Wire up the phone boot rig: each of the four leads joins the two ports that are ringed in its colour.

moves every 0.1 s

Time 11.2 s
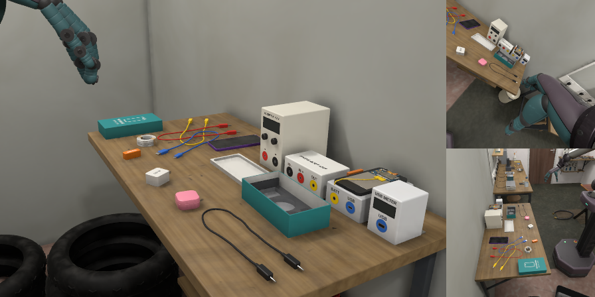C520 R447522367500600500591500541096t515488623i521606624m504606625r487607622l472604602e349426370

R499500500
B503499502
B511497508
B523495516
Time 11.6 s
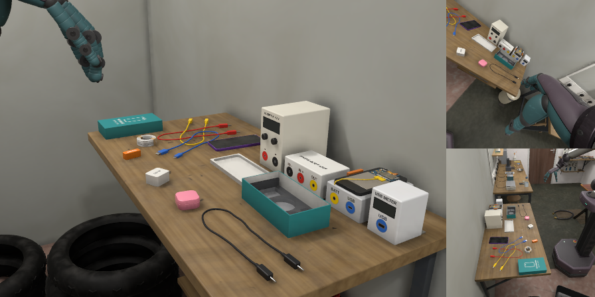C520 R449522369500600500590500543096t515488623i521606624m504606625r487607622l472604602e351426370

R503501500 B534493523
B544491530
B552490536
B557489540
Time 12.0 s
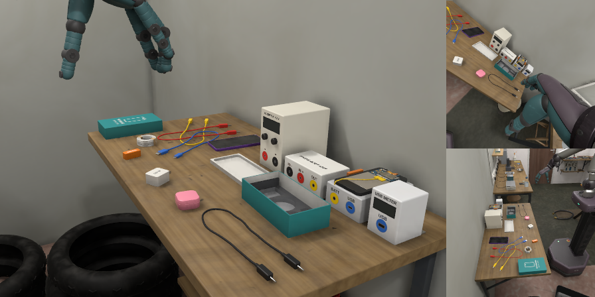C520 R469522386500600500586500552096t515488623i521606624m504606625r487607622l472604602e368426376

B561488542
B563488544
B563488544
B561489543
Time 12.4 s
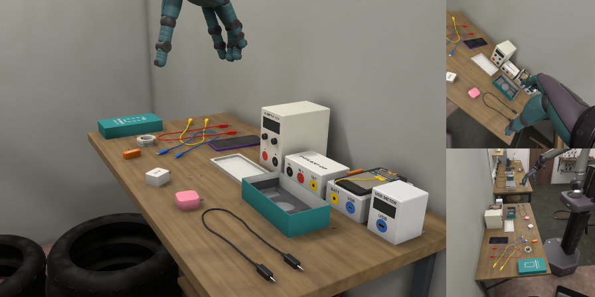C520 R492522412500600500578500563096t515488623i521606624m504606625r487607622l472604602e394426389

B557489540
B551490535
B543491530
B534493524
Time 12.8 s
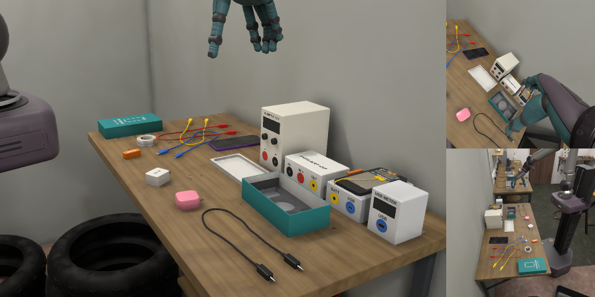C520 R508522435500600500571500570096t515488623i521606624m504606625r487607622l472604602e413426402

B523495517
B512498508
hold
hold
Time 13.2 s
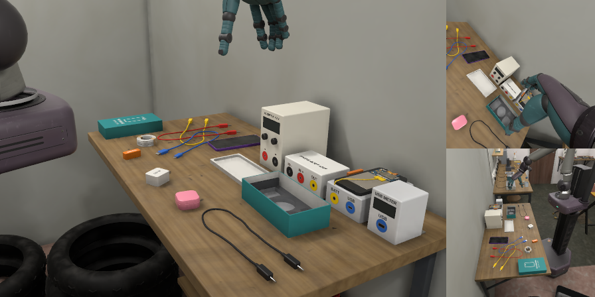C520 R510522439500600500569500572096t515488623i521606624m504606625r487607622l472604602e418426406

hold
hold
hold
hold
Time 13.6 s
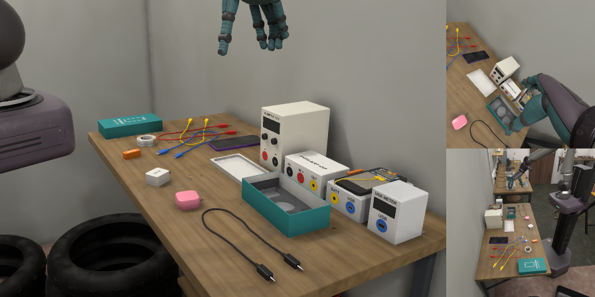C520 R510522439500600500569500572096t515488623i521606624m504606625r487607622l472604602e418426406

hold
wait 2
Ri501500500r500492501l500499501
Ri502500500m501500500r500462496l502480507
Rm502500500r502437471l505448498
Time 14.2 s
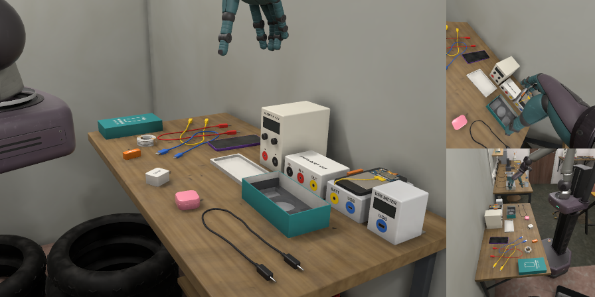C520 R510522439500600500569500572096t515488623i522605624m504606625r487594623l472600605e419426406

Ri502500500m502500500r502446450l507437471
Rr502472451l505458452
Rr501495472
Rl500500482
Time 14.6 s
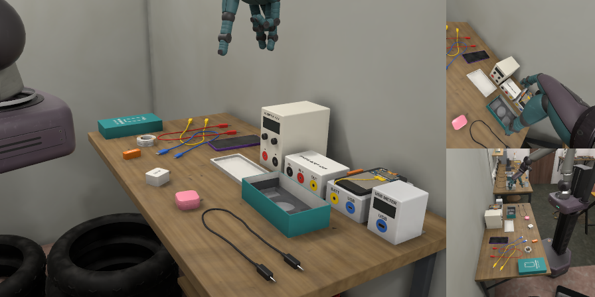C520 R510522439500600500570500572096t515488623i524605624m506606625r490540569l478538565e419426406

Rr500501497
R501504499500501500500t500511501i500485501m500488500r500500498l501500498
R504513498500504500500t500512501
R507524496500511500500t500513501i500487500m500488500
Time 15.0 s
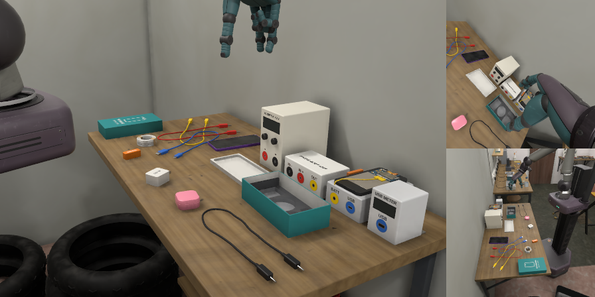C520 R511524439500600500571500571084t515496624i524593626m506597625r490540566l479539560e420426406

R510534495501522500500t500512500i500491500m500488500
R510538494501530500500t500506500i500495500m500490500
R510537494500533500500t500505500i500496500m500495500
R509534495500532500500t500504500i500498500m500498500
